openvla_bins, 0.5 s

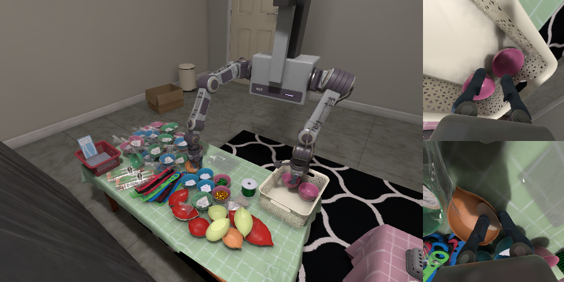R -76 130 1169, 12 81 57, 95 -27 18, 16. L 370 163 973, 9 68 73, 31 -72 63, 27. Base. Camera 770, -1 -84 -55

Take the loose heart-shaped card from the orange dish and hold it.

130 127 127 132 134 119 13 128 128 128 128 128 128 97 128 128 128
